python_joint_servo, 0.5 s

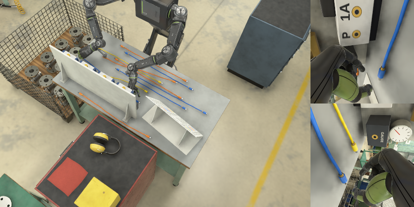R joints 84 41 -121 92 27 -83 66, 537 -372 853, -6 -74 -66, 100 -9 0, 17, tips 15 24 125, 16 69 125, 6 43 74, -10 40 67, -22 39 59. L joints 81 20 -116 76 28 -76 56, 620 221 854, 13 73 -67, -98 18 0, 17, tips 15 -24 124, 15 -69 125, 6 -44 75, -10 -40 67, -22 -39 59. Torso joints 445. Base. Camera 1391 815 2550, -42 -23 -88, -54 84 3
right.servo_j([1.461, 0.707, -2.118, 1.611, 0.468, -1.450, 1.147])
right.gripper.move(0.017)
right.move_thumb(0.015, 0.024, 0.125)
right.move_index(0.016, 0.069, 0.125)
right.move_middle(0.006, 0.043, 0.074)
right.move_ring(-0.010, 0.040, 0.067)
right.move_little(-0.022, 0.039, 0.059)
left.servo_j([1.410, 0.352, -2.022, 1.319, 0.486, -1.326, 0.974])
left.gripper.move(0.017)
left.move_thumb(0.015, -0.024, 0.124)
left.move_index(0.015, -0.069, 0.125)
left.move_middle(0.006, -0.044, 0.075)
left.move_ring(-0.010, -0.040, 0.067)
left.move_little(-0.022, -0.039, 0.059)
torso.move(0.445)
base.move(0.000, 0.000, 0.000)

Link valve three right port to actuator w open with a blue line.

right.servo_j([1.417, 0.691, -2.121, 1.572, 0.440, -1.423, 1.166])
right.move_index(0.015, 0.069, 0.125)
left.servo_j([1.367, 0.331, -2.030, 1.263, 0.451, -1.294, 0.989])
left.gripper.move(0.018)
left.move_index(0.014, -0.070, 0.125)
left.move_middle(0.006, -0.043, 0.075)
left.move_little(-0.021, -0.039, 0.059)
